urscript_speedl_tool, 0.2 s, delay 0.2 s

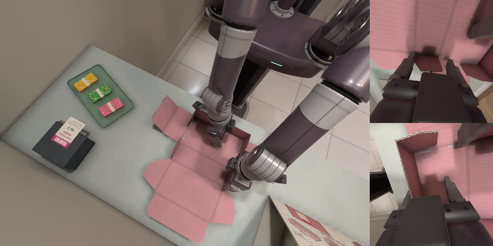R 178 621 193, 29 94 -17, -46 -2 -89, 65. L 198 599 52, -1 100 -2, 46 2 89, 81. Base. Camera 1488, 6 93 36, 100 -7 0

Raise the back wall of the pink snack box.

speedl(in_tool([0.004, -0.003, 0.001, 0.00, 0.00, 0.00]), a=5) # right
rq_move(76) # right
speedl(in_tool([0.003, 0.059, -0.063, -0.08, 0.01, 0.00]), a=5) # left
rq_move(39) # left
set_base([0.000, 0.000, 0.00])
